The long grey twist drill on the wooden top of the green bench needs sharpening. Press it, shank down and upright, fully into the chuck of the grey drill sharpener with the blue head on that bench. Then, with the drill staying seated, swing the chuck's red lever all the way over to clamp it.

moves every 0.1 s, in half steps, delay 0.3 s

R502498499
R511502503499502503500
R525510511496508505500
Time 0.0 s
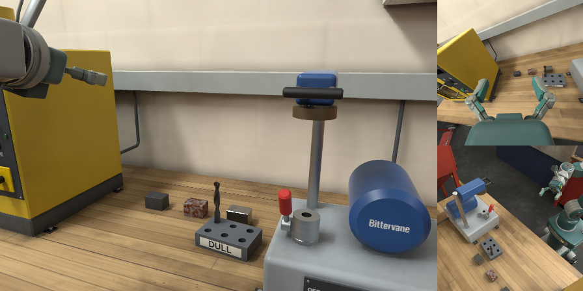C516 R450505363517518597593530478070

R542522522493514508500
R557532533492518511500
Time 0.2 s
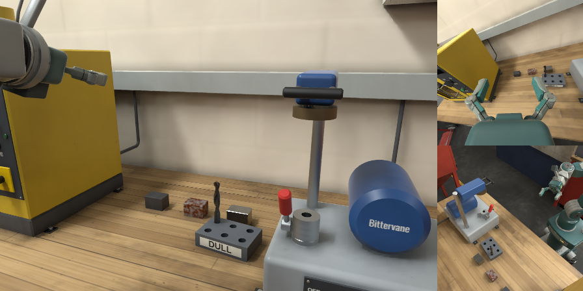C516 R451505363517518597593530478070

R568542540491524512500
R572550543488526511500
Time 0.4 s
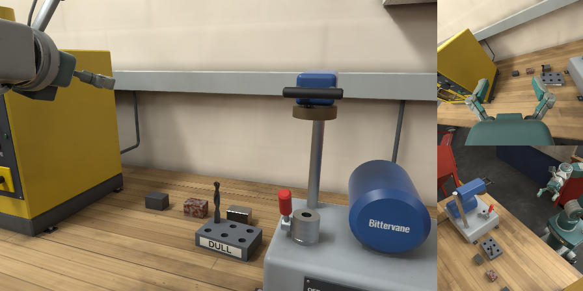C516 R454507365520521596591532474070

R571556545488528511500
R567560547487528509500
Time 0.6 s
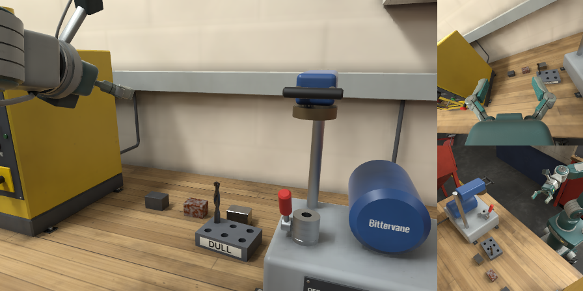C516 R461511369526525593587535466070

R560564547487528505500
R558568548486530503500
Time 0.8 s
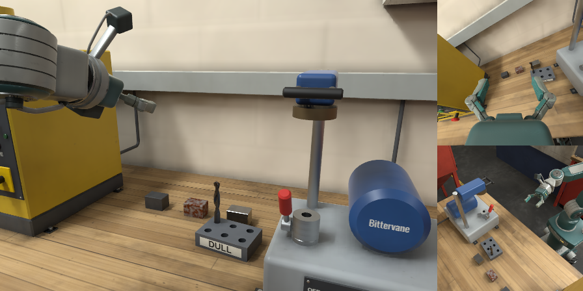C516 R469517374534531589582537456070

R552570549487530501500
R548572549486530499500
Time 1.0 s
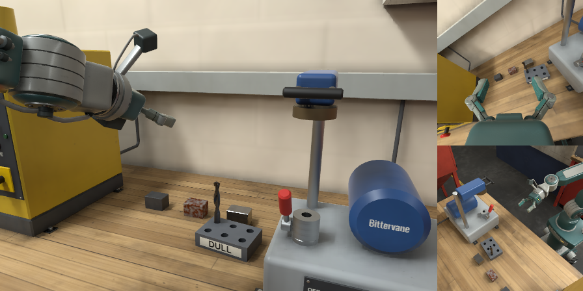C516 R476524379542536583576537446070

R541574548486530496500
R532574549486530492500
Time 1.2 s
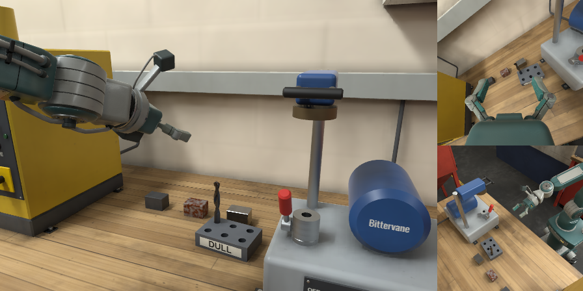C516 R482532385550541576569535436070

R523570549489528488500
R514570547490526485500
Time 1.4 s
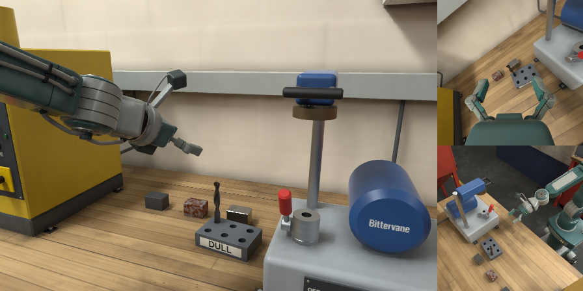C516 R487541391558545568561530427070

R507566546489524481500
R497564545490522478500
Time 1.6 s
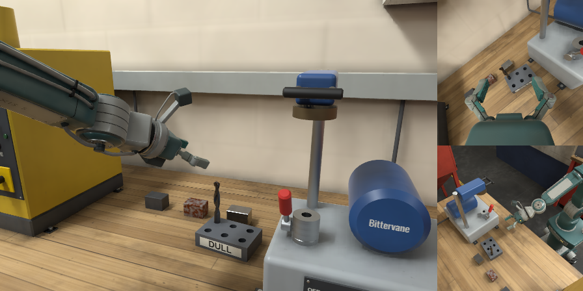C516 R490549396567546559554525420070

R487560543494520476500
R480558543495518475500
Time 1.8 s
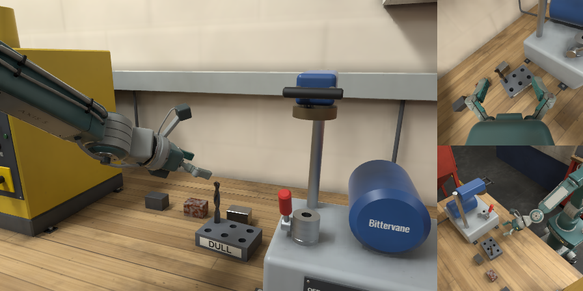C516 R491557402575544550547518414070

R474548540497514474500
R470542533499510473500
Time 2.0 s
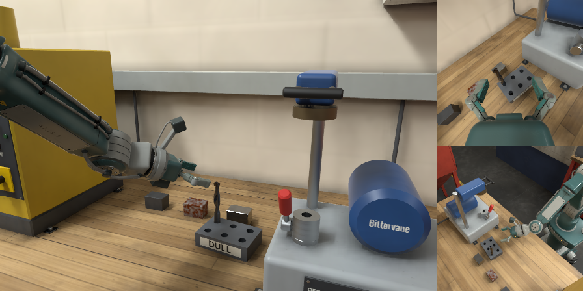C516 R491564407582539542541511410070

R472532524501506477500
R477522517500504484500
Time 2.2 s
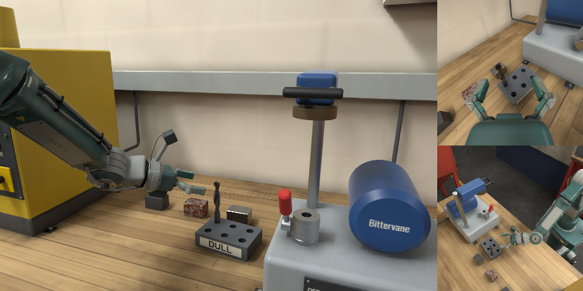C516 R489569411586533538538507408070

R486510508500502491500
hold
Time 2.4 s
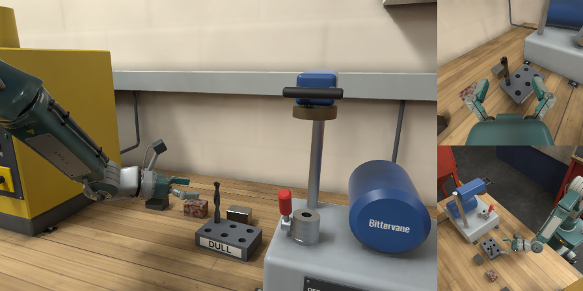C516 R485576415591523533534502406070

hold
hold
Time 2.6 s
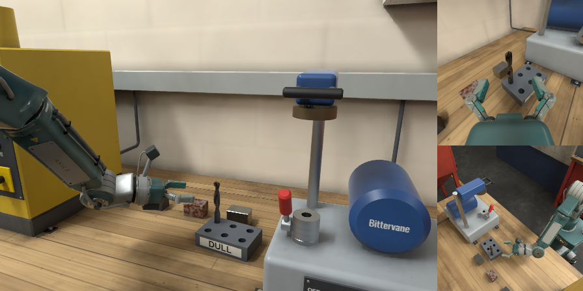C516 R483578417593518532533500405070

hold
hold
R502494495
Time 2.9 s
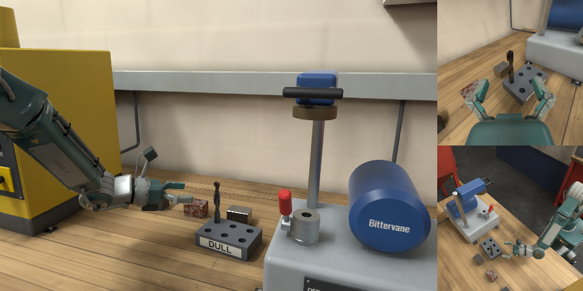C516 R482578417593517532533500406070

R503494494
R503496496
hold
